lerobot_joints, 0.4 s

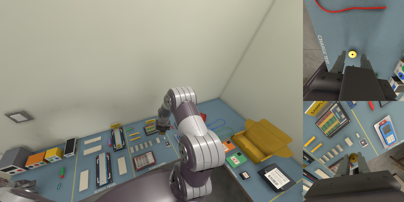R joints 9 12 52 91 0 25 -165, 392 -238 166, -1 0 -100, -40 -92 1, 26. L joints 57 72 11 60 0 37 23, 336 610 43, 0 0 -100, 98 -17 0, 48. Torso joints 827. Base. Camera 20 -25 887, 68 -24 -69, -33 -94 0
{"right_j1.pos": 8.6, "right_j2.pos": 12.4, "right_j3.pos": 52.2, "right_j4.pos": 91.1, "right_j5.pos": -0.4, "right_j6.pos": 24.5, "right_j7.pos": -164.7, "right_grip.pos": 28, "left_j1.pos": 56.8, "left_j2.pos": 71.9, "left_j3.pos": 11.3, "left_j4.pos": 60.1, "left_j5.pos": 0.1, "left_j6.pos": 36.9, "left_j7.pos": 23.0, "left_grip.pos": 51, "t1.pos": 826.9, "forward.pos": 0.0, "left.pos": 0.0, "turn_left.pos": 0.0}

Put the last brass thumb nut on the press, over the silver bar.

{"right_j1.pos": 8.6, "right_j2.pos": 12.4, "right_j3.pos": 52.2, "right_j4.pos": 91.1, "right_j5.pos": -0.4, "right_j6.pos": 24.6, "right_j7.pos": -164.6, "right_grip.pos": 22, "left_j1.pos": 56.8, "left_j2.pos": 72.1, "left_j3.pos": 11.5, "left_j4.pos": 60.0, "left_j5.pos": 0.1, "left_j6.pos": 36.3, "left_j7.pos": 23.0, "left_grip.pos": 51, "t1.pos": 826.9, "forward.pos": 0.1, "left.pos": 0.0, "turn_left.pos": 0.0}
